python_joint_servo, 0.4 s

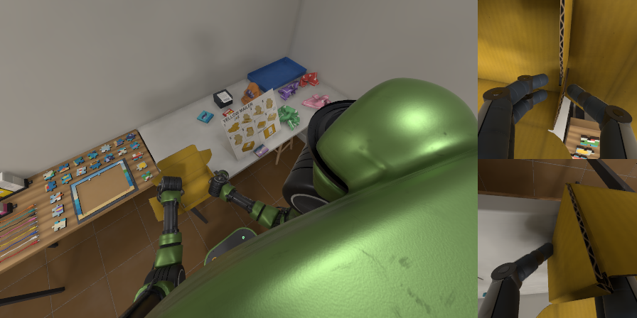R joints -20 -12 94 -46 -66 -58, 483 -152 24, 49 16 -86, -24 97 4, 5, tips 0 -12 145, 12 13 145, -12 7 143. L joints -25 5 86 -33 -93 -63, 513 72 54, 23 -18 -96, 6 98 -17, 24, tips 0 21 145, 12 -20 146, -12 -20 147. Torso joints 716. Base. Camera 86 -40 925, 41 -30 -86, -59 -80 0
right.servo_j([-0.355, -0.204, 1.638, -0.800, -1.150, -1.009])
right.gripper.move(0.005)
right.move_thumb(0.000, -0.012, 0.145)
right.move_index(0.012, 0.013, 0.145)
right.move_middle(-0.012, 0.007, 0.143)
left.servo_j([-0.444, 0.095, 1.504, -0.573, -1.615, -1.097])
left.gripper.move(0.024)
left.move_thumb(0.000, 0.021, 0.145)
left.move_index(0.012, -0.020, 0.146)
left.move_middle(-0.012, -0.020, 0.147)
torso.move(0.716)
base.move(0.000, 0.000, 0.000)

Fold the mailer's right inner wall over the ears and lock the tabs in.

right.servo_j([-0.359, -0.204, 1.632, -0.810, -1.145, -0.996])
right.gripper.move(0.000)
right.move_thumb(0.000, 0.008, 0.135)
right.move_index(0.012, 0.011, 0.146)
right.move_middle(-0.012, -0.014, 0.129)
left.servo_j([-0.445, 0.093, 1.505, -0.575, -1.613, -1.095])
left.gripper.move(0.017)
left.move_thumb(0.000, 0.017, 0.145)
left.move_index(0.012, -0.016, 0.146)
left.move_middle(-0.012, -0.016, 0.147)
